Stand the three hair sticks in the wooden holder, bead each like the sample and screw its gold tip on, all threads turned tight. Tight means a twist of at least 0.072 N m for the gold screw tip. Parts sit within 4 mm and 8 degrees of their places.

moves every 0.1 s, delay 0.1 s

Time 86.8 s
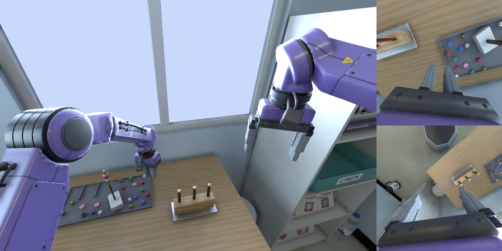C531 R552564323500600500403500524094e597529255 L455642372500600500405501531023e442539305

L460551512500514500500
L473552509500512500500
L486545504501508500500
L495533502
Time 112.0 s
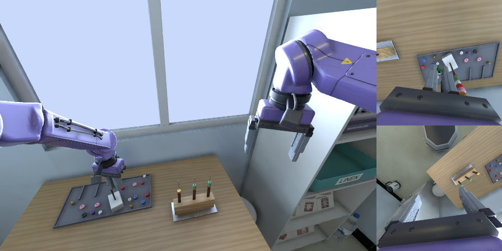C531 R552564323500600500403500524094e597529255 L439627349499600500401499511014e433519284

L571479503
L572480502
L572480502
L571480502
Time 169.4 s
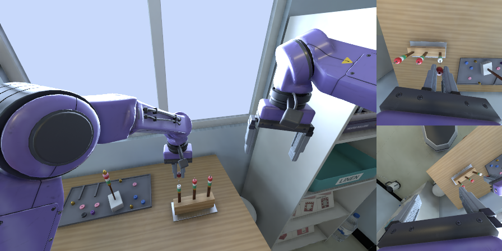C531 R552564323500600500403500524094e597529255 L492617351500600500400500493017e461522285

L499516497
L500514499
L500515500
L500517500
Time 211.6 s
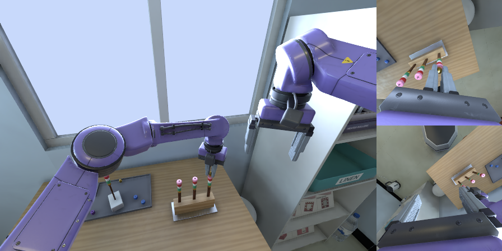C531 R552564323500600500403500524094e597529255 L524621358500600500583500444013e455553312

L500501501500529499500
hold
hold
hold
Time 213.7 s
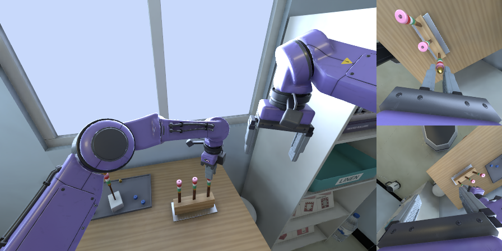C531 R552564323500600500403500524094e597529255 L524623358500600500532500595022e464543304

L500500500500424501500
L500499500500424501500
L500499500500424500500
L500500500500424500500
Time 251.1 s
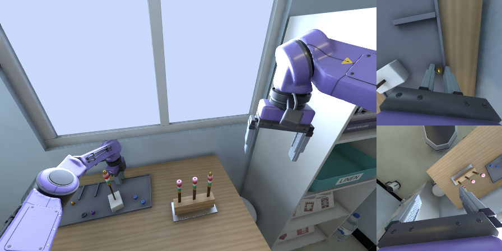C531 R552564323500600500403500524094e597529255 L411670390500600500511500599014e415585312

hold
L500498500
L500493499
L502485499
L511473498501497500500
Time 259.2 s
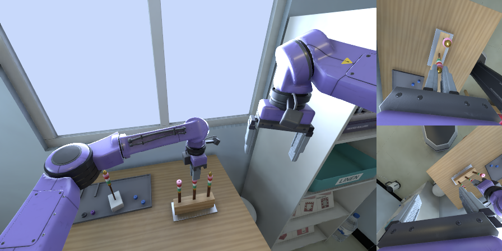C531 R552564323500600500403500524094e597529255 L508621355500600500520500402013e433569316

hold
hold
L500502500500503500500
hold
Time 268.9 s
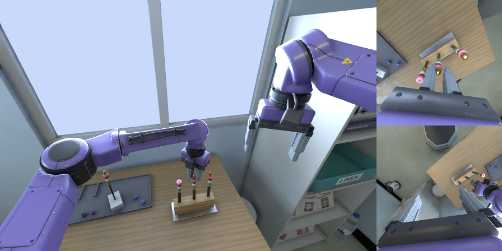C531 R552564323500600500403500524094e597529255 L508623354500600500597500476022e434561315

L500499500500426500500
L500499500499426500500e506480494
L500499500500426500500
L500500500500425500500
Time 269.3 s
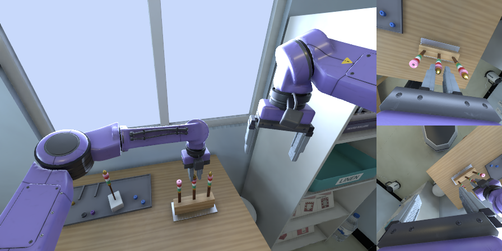C531 R552564323500600500403500524094e597529255 L508623354500600500590500544022e436555313

L500500500500426500500e509479492
L500500500500426500500
L500499500500426499500
L500499500500426500500e512480490
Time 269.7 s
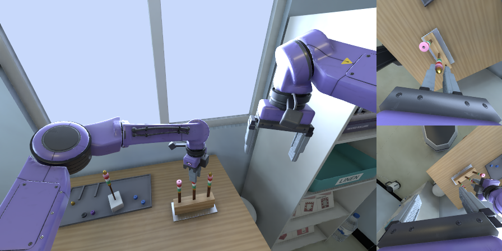C531 R552564323500600500403500524094e597529255 L508623354500600500520500598022e439548310

L500499500499426500500
L500500500499426500500
L500500500499425500500
L500500500500425500500e518481487
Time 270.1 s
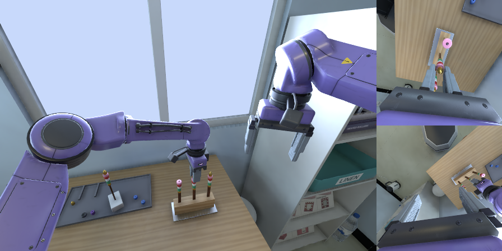C531 R552564323500600500403500524094e597529255 L508623354500600500451500587022e444541306

L500499500500426500500
L500499500500426500500
L500499500500426500500
L500500500500426500500e522485485
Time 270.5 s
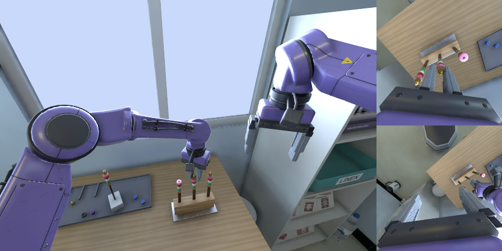C531 R552564323500600500403500524094e597529255 L508623354500600500403500525022e451535302

L500500500500426500500
L500500500500426500500
L500499500500426500500
L500499500500438500500
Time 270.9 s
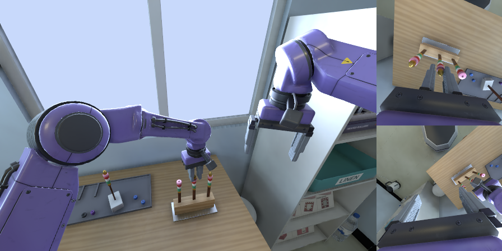C531 R552564323500600500403500524094e597529255 L508623354500600500415500447022e459531297

L500499500500459500500
Le503499497
hold
L500500500500499500478
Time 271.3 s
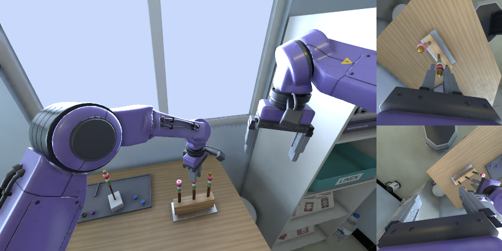C531 R552564323500600500403500524094e597529255 L508622355500600500448500415022e462530295

hold
L500500500
hold
L500500500500512500500
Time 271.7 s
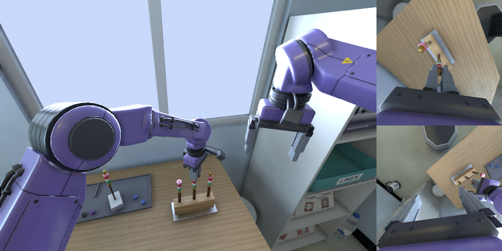C531 R552564323500600500403500524094e597529255 L508622355500600500448500415014e462530295

L500500500500534500500
L500500500500555500500
L500500500500567499500
L499500500500572499500e473511516
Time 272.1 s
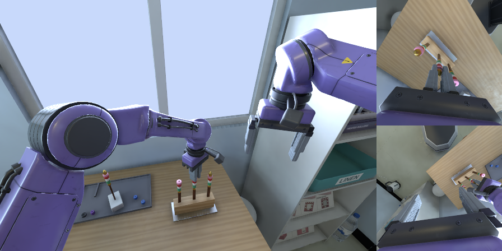C531 R552564323500600500403500524094e597529255 L508622354500600500421500439013e458532298

L499500500500574499500
L500500501501575500500
L500500501501575500500e476517516
L501500501501574500500
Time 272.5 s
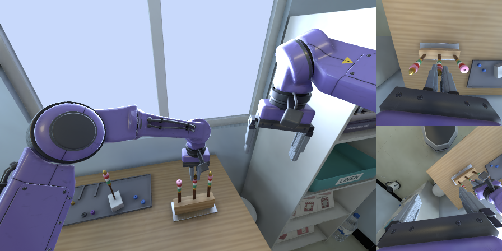C531 R552564323500600500403500524094e597529255 L508622354500600500401500515013e450536303

L500500500500574500500
L500500500500574500500e479520514
L500500500500575500500
L500500500500575499500
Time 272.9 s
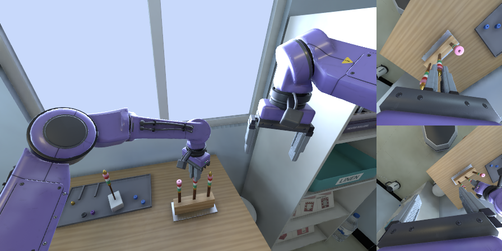C531 R552564323500600500403500524094e597529255 L508622354500600500443500582013e444542307

L500500500500575499500e483522512
L500500500500574499500
L500500500501574500500
L500500500501574500500e488523509
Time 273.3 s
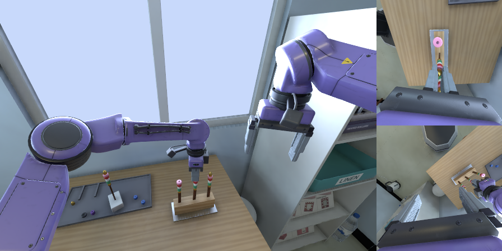C531 R552564323500600500403500524094e597529255 L508623354500600500531500595013e439549311

L500500500501575500500
L500500500501575500500
L500500500500575500500e491523507
L500500500500574500500
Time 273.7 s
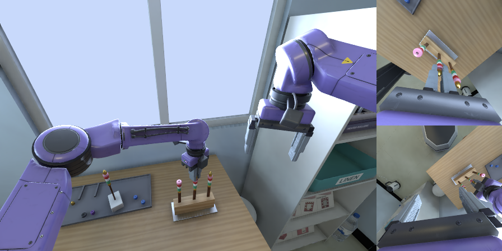C531 R552564323500600500403500524094e597529255 L508622354500600500585500552013e436555313

L500500500500574500500
L500500500500574499500e493522505
L500500500501575499500
L500500500501575499500e495523505
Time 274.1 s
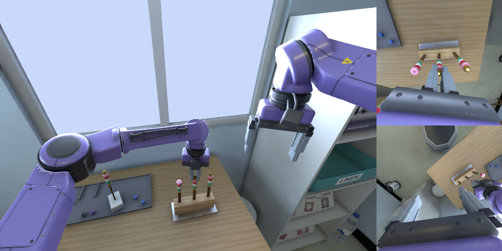C531 R552564323500600500403500524094e597529255 L508622355500600500597500474013e434562315

L500500500501575500500
L500500499500575500500e498523504
L500500499500575500500
L500500500500563500500
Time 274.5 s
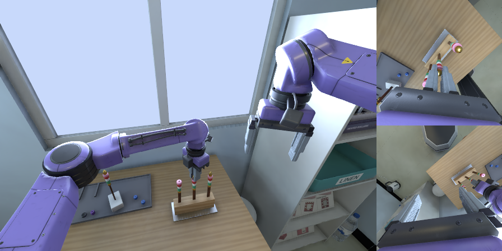C531 R552564323500600500403500524094e597529255 L508622355500600500547500412013e433569316

L500500500500541500500
hold
hold
hold
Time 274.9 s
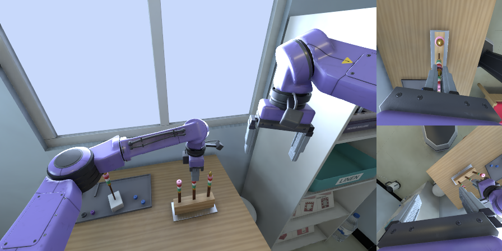C531 R552564323500600500403500524094e597529255 L508622355500600500503500400013e433572316

hold
L500500500500498500510
L500500500500493500509
L500500500500474500500e499495499
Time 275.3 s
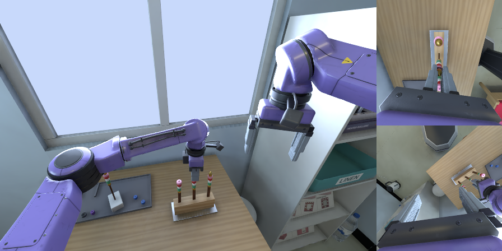C531 R552564323500600500403500524094e597529255 L508622355500600500503500400023e433571316

L500500500500453500500
L500500500500437499500
L500500500500429500500e501482497
L500499500500427500500
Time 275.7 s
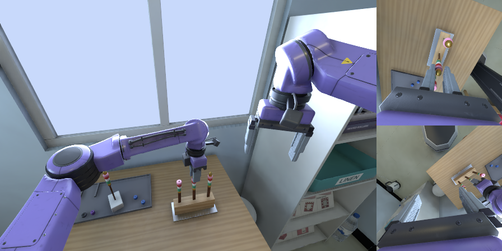C531 R552564323500600500403500524094e597529255 L508623355500600500549500413022e433567316

L500499499500426500500
L500499500500426500500e502480495
L500500500500426500500
L500500500500426499500
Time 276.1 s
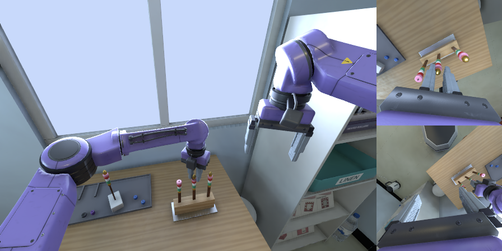C531 R552564323500600500403500524094e597529255 L508622354500600500597500475022e434561315

L500499500500425500500e505479494
L500499500500425500500
L500499500499425500500
L500500500500426500500e508479492
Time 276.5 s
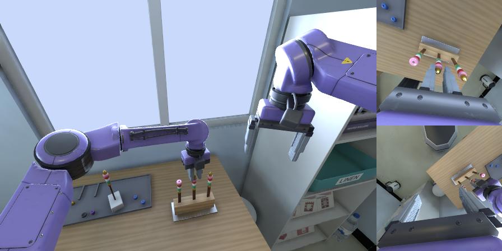C531 R552564323500600500403500524094e597529255 L508623354500600500585500553022e436554313

L500500500500426500500
L500500500500426500500
L500499500500426500500e512479490
L500499500500426499500
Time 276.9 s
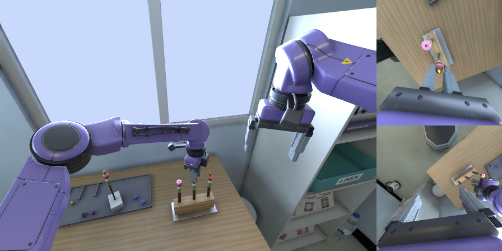C531 R552564323500600500403500524094e597529255 L508623355500600500520500598022e440547310

L500499499500426499500
L500500500499426499500e515480488
L500500500499426500500
L500500500499426500500e519483488
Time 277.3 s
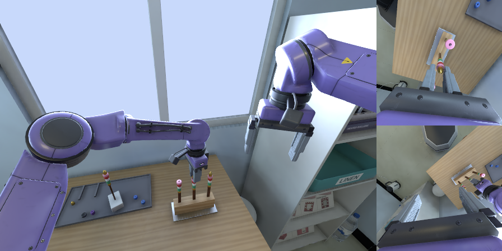C531 R552564323500600500403500524094e597529255 L508623354500600500443500582022e445540306

L500499500500426500500
L500499500500426500500
L500499500500426500500e522485485
L500500500500426500500
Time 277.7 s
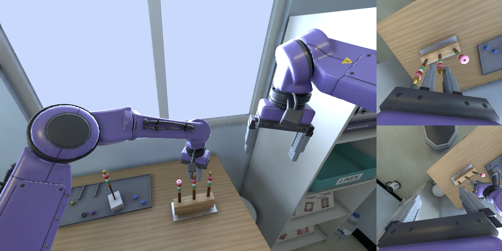C531 R552564323500600500403500524094e597529255 L508622354500600500401500515022e452535301

L500500500500425500500
L500500500499426500500
L500499500500429500500e523491486
L500499500500448500500
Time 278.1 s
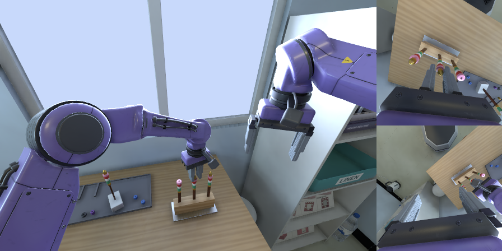C531 R552564323500600500403500524094e597529255 L508622354500600500421500439022e459531296

hold
hold
L500500500500497500478
hold
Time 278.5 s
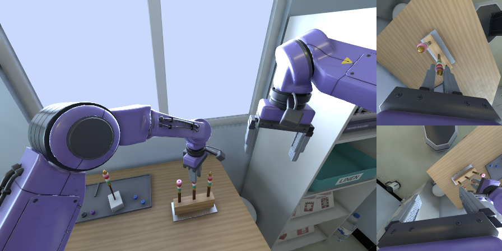C531 R552564323500600500403500524094e597529255 L508622354500600500447500415020e461530295

hold
hold
L500500500500504500500
L500500500500523500500
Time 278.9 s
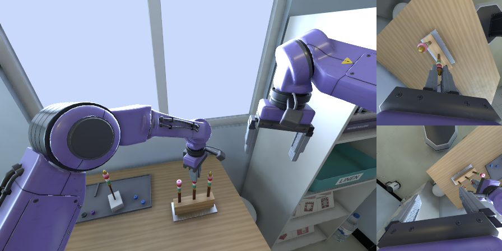C531 R552564323500600500403500524094e597529255 L508622355500600500447500415014e461531295

L500500500500544500500
L500500500500562499500
L499500500500570499500
L499500500500574499500e473513517
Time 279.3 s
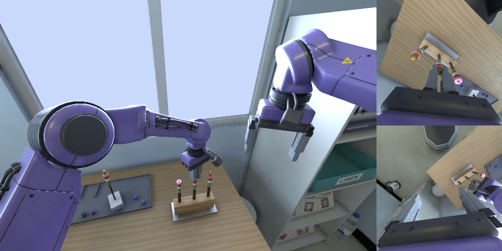C531 R552564323500600500403500524094e597529255 L508622354500600500410500456013e456532298

L500500500501574500500
L500500501501575500500
L500500501501574500500e476518516
L500500501500575500500
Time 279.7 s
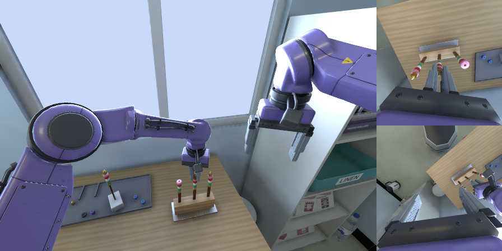C531 R552564323500600500403500524094e597529255 L508622354500600500406500535013e449537303

L500500500500574500500
L500500501500574499500
L500500500500574499500e481521513
L500500500500575499500
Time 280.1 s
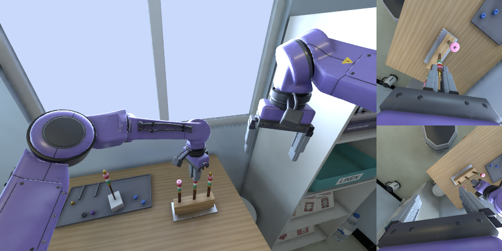C531 R552564323500600500403500524094e597529255 L508623355500600500461500592013e443543308

L500500500501575500500
L500500500501575500500e486523510
L500500500501575500500
L500500500501575500500
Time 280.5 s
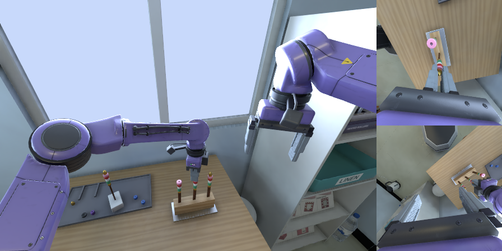C531 R552564323500600500403500524094e597529255 L508622354500600500540500591013e438550311

L500499500500574500500e490523508
L500500500500574500500
L500500500500574500500
L500500500501575499500e491522506
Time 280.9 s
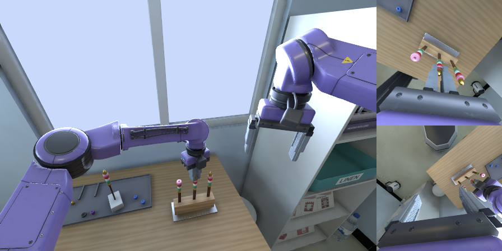C531 R552564323500600500403500524094e597529255 L508622354500600500594501534013e436557313

L500500500501575499500
L500500500501575499500e494523506
L500500500500575500500
L500500500500575500500e496523504
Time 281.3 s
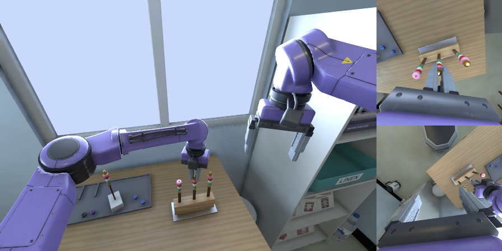C531 R552564323500600500403500524094e597529255 L508622355500600500589500454013e434564315

L500500500500575500500
L500500500500574500500
L500500499500571500500e499521503
L500500499500552500500
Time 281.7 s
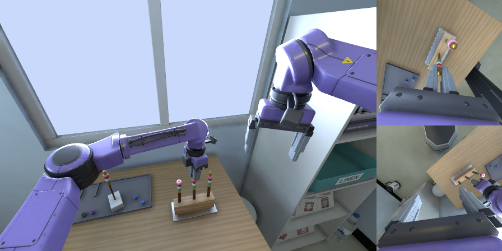C531 R552564323500600500403500524094e597529255 L508622355500600500529500404013e433570316

hold
L500500500500512499500
L500500500
hold
